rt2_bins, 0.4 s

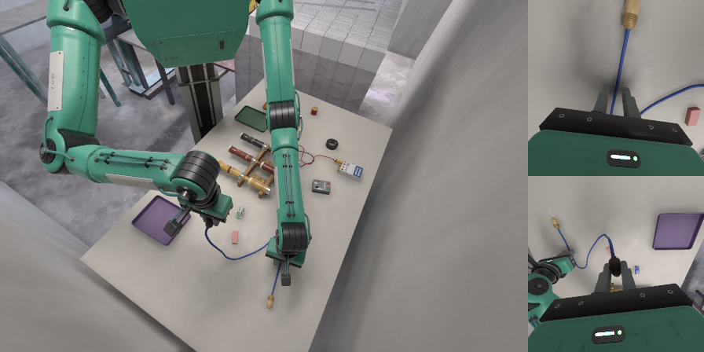R 616 -88 243, 0 1 -100, -63 -78 0, 18. L 735 88 20, 7 -5 -100, -61 -79 0, 25. Base. Camera 880 -74 822, -50 23 -83, 33 94 6

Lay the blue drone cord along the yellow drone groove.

0 128 128 128 128 128 128 254 128 127 121 127 128 128 255 128 128 128
